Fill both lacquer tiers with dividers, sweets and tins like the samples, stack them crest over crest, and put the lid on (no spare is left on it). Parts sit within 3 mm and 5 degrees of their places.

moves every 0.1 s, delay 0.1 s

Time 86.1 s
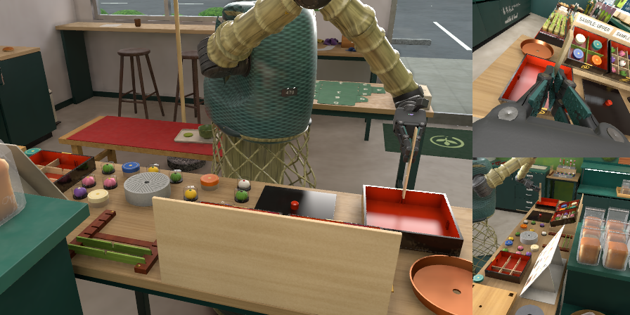C524 R615611500476542412403500526003e545506516

R500506500
R500503500
hold
hold
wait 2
R500502500e499504497
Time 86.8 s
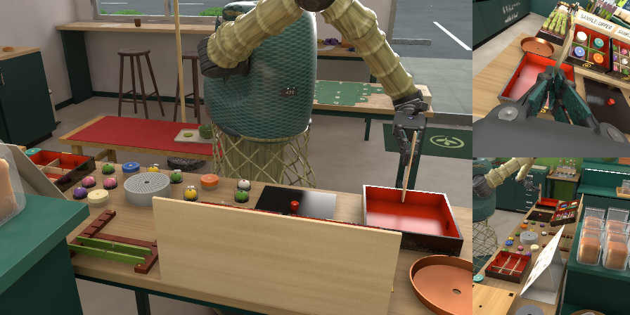C524 R615613500477542413403500526003e546508516

R500505500
R500509500
R499510500
R499508501
R500505500500500500538
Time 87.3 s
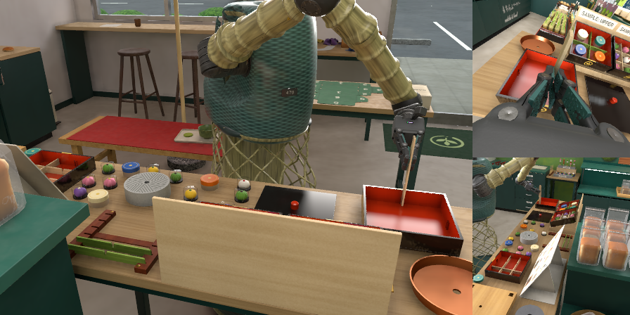C524 R614617500477542413403500526003e547510515

R500502500
hold
hold
hold
hold
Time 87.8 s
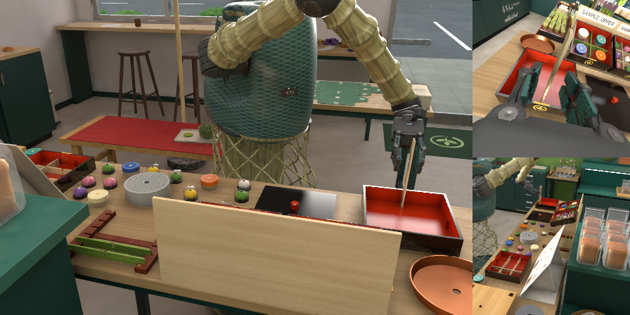C524 R614618500476542413403500526044e548511515

hold
R500496498504500499500
R499492496509500497500
R497486492517500495500e458494478
R496483490525500493500e440497469
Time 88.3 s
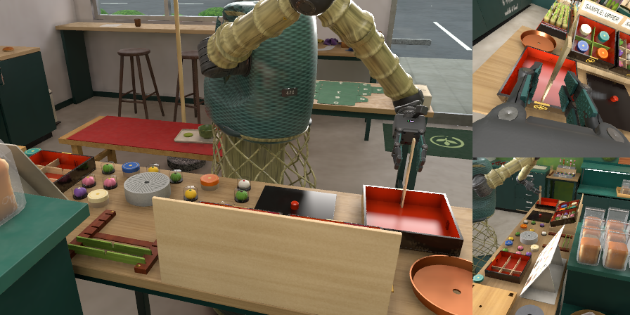C524 R614614499478554419403500526044e539509510

R497484490532500491500e432505465
R498489493536500491500e432517465
R500495497537500490500e438528467
R501499500537500490500e445538469
R500500501534500491500
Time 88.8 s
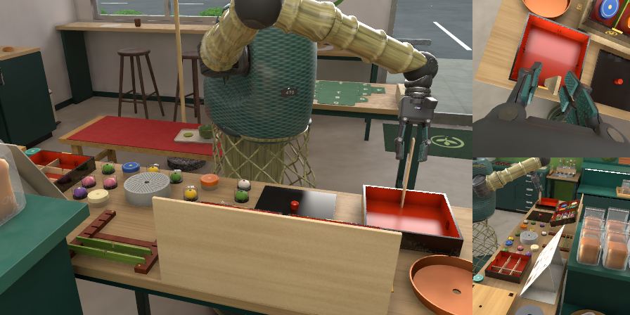C524 R613609496490592461403500526044e511515496

R500501501530500492500e465539480
R501501502521500494500
R501501501513500496500
R501500501506500498500
hold
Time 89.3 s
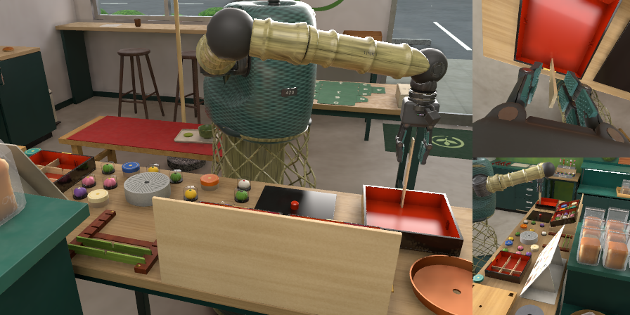C524 R613609496500600501403500526044e495531487

R500500501501500500500
hold
R501500501
R501499501
hold
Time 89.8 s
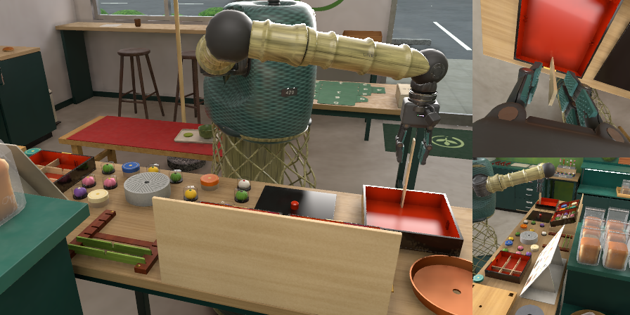C524 R613609497501600502403500525044e495532487

hold
hold
hold
hold
hold
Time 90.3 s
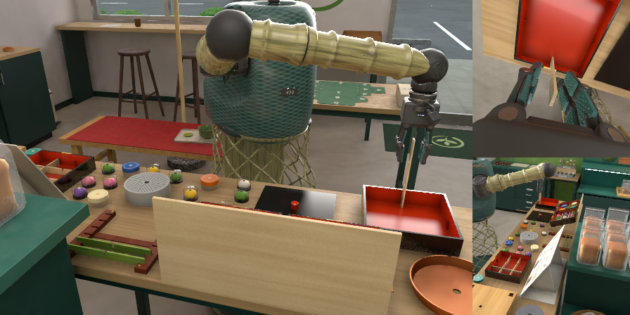C524 R614609497500600502403500525044e495532487

R500500500
hold
hold
hold
R499500500
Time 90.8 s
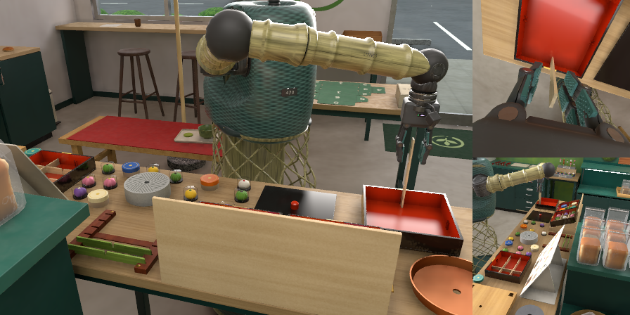C524 R613609497500600502403500525044e495532487

hold
hold
hold
hold
hold
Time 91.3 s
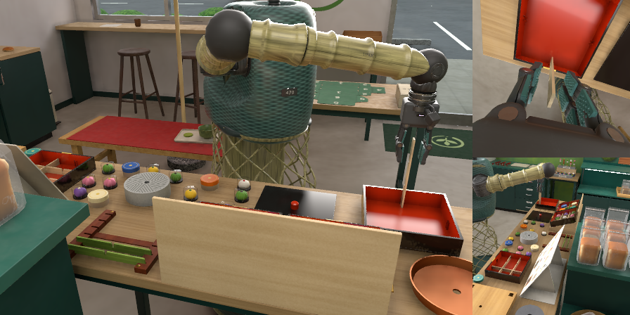C524 R613609496500600502403500525044e495532487

hold
hold
R501500501e500504499
R501500501502500499500
R501500501506500498500
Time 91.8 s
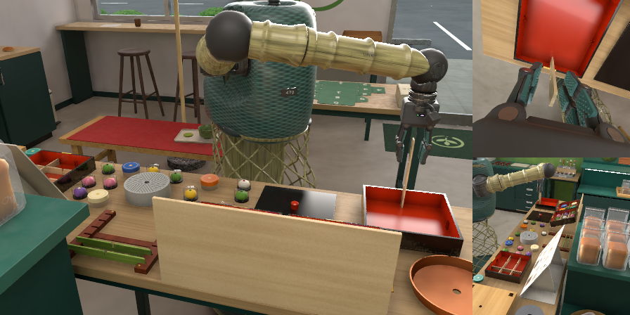C524 R613609497501600502403500525044e495533486

R500500501513500497500
R500500501522500495500e485534491
R501501501529500492500
R501503501532501491500e485557490
R500505500534501491500
